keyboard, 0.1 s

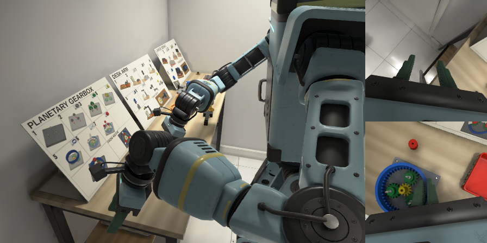R -79 522 702, -47 87 -17, -35 -1 94, 6. L -159 453 349, -47 87 -12, -23 1 97, 50. Base. Camera 576, 0 49 87, 100 0 0

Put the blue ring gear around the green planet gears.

R> f2 x6
